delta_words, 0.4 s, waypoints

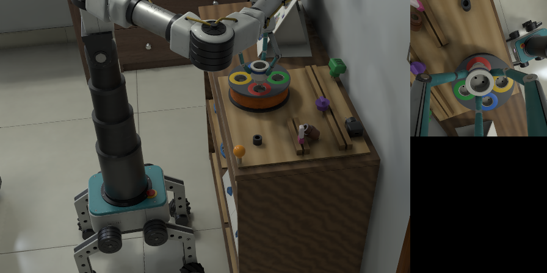R 117 1026 1535, -1 100 2, -68 -2 73, 51, tips 0 -30 198, 29 16 199, -28 16 199. Base. Camera 1174, -3 64 77, 100 5 0

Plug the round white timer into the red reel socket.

R down 10 near 2 tipaway 0 close 15t500520495i471483490m529486491 B500500500
